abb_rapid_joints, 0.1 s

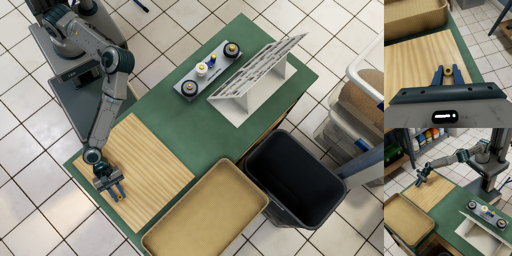R joints -19 69 -55 92 125 46 82, 760 -146 26, 73 0 -69, -1 -100 -1, 22. Torso joints 492. Base. Camera 1082 -72 1486, -27 21 -94, 53 84 4
MoveAbsJ [-19.4,68.6,-54.6,92.2,125.4,46.0,82.4], vmax, fine, tool0;
g_MoveTo 22.0;
Set_torso [491.7];
Set_base [0.0,0.0,0.0];

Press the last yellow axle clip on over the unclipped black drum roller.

MoveAbsJ [-19.5,68.2,-54.8,92.3,124.9,45.9,82.7], vmax, fine, tool0;
g_MoveTo 1.0;
